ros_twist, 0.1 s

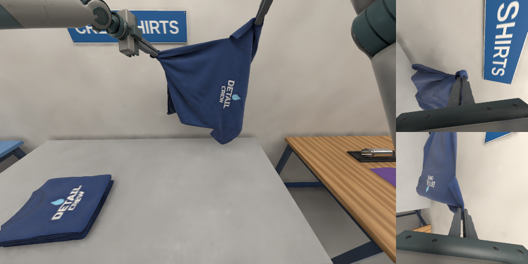R 837 -243 1536, 70 0 -72, 72 -4 70, 6. L 846 201 1421, 83 -34 -44, 47 0 88, 4. Base. Head 0 35. Camera 146 1 1473, 82 0 -58, 0 -100 0

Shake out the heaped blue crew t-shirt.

right_twist: {linear: {x: -0.003, y: 0.000, z: 0.002}, angular: {x: 0.00, y: 0.00, z: 0.00}}
right_gripper: {position: 0.006}
left_twist: {linear: {x: -0.004, y: 0.002, z: 0.002}, angular: {x: 0.00, y: 0.00, z: 0.00}}
left_gripper: {position: 0.000}
cmd_vel: {linear: {x: 0.000, y: 0.000}, angular: {z: 0.00}}
head: {pan: 0.00, tilt: 0.00}
